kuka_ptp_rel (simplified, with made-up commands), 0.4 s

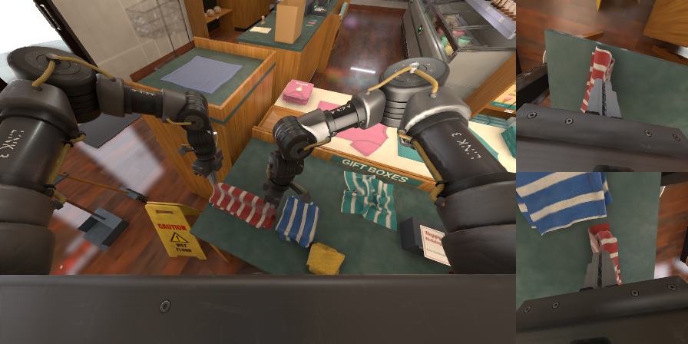R joints 94 10 -112 116 -62 -2 129, 383 -52 945, -10 10 -99, -90 41 13, 3. L joints 97 19 -120 99 -64 11 54, 485 172 944, -15 1 -99, 90 -41 -14, 3. Torso joints 817. Base. Head 0 54. Camera 123 0 1503, 58 0 -81, 0 -100 0

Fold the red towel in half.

R: PTP_REL {A1 -3.84, A2 1.98, A3 -4.47, A4 -11.14, A5 4.59, A6 2.33, A7 -12.70}
R: GRIP(3.3)
L: PTP_REL {A1 -5.32, A2 -7.56, A3 -3.56, A4 -17.57, A5 2.00, A6 4.91, A7 -8.02}
L: GRIP(3.3)
SET_torso({t1 7.3})
